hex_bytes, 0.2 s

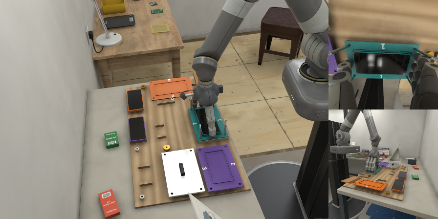R 111 913 1014, 3 100 4, -14 -3 99, 152, tips 0 -96 174, 30 89 178, 0 90 178, -30 90 178. Base. Camera 966, -4 65 76, 100 7 0

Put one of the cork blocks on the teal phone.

800800800800800800000800823817800800800800800800800800800800800800
